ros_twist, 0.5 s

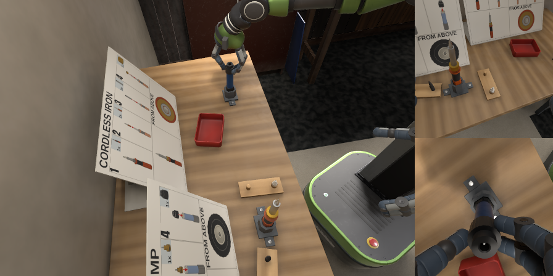R 424 -575 140, 0 0 -100, -60 80 0, 22, tips 0 -21 144, 12 18 146, -12 18 146. L 459 -58 289, 55 -61 -57, -75 -66 0, 126, tips 0 75 145, 12 -74 147, -12 -74 147. Camera 786 -54 682, -23 -50 -84, -84 53 -9

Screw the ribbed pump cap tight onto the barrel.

right_twist: {linear: {x: -0.001, y: 0.000, z: 0.000}, angular: {x: 0.00, y: 0.01, z: -1.57}}
right_gripper: {position: 0.006}
right_thumb: {thumb_x: 0.000, thumb_y: 0.005, thumb_z: -0.002}
right_index: {index_x: 0.000, index_y: -0.004, index_z: -0.001}
right_middle: {middle_x: 0.000, middle_y: -0.004, middle_z: -0.001}
left_twist: {linear: {x: 0.000, y: 0.000, z: 0.000}, angular: {x: 0.00, y: 0.00, z: 0.00}}
left_gripper: {position: 0.126}
left_thumb: {thumb_x: 0.000, thumb_y: 0.000, thumb_z: 0.000}
left_index: {index_x: 0.000, index_y: 0.000, index_z: 0.000}
left_middle: {middle_x: 0.000, middle_y: 0.000, middle_z: 0.000}
